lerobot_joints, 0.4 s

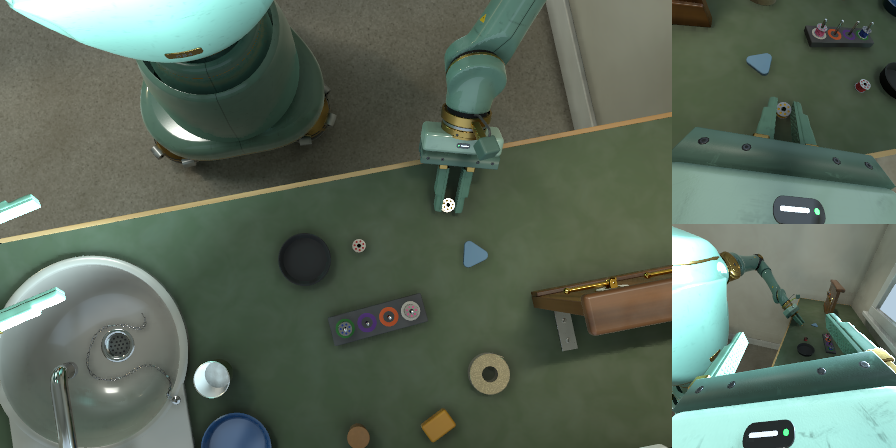R joints 54 34 -10 103 -84 104 -96, 463 -146 269, -22 97 -7, 92 23 30, 110. L joints 36 96 -57 131 13 -28 -95, 476 362 15, 77 -22 -60, -27 -96 0, 20. Torso joints 220. Camera 551 171 951, -8 2 -100, 19 98 0
{"right_j1.pos": 54.4, "right_j2.pos": 33.7, "right_j3.pos": -10.1, "right_j4.pos": 103.2, "right_j5.pos": -84.5, "right_j6.pos": 104.3, "right_j7.pos": -95.7, "right_grip.pos": 100, "left_j1.pos": 35.6, "left_j2.pos": 95.7, "left_j3.pos": -56.7, "left_j4.pos": 131.2, "left_j5.pos": 13.3, "left_j6.pos": -27.6, "left_j7.pos": -94.6, "left_grip.pos": 18, "t1.pos": 219.6}

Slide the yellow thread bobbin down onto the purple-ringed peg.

{"right_j1.pos": 54.4, "right_j2.pos": 33.7, "right_j3.pos": -10.2, "right_j4.pos": 103.1, "right_j5.pos": -84.5, "right_j6.pos": 104.3, "right_j7.pos": -95.7, "right_grip.pos": 100, "left_j1.pos": 32.1, "left_j2.pos": 94.7, "left_j3.pos": -40.5, "left_j4.pos": 133.6, "left_j5.pos": 40.4, "left_j6.pos": -34.3, "left_j7.pos": -112.3, "left_grip.pos": 13, "t1.pos": 219.5}
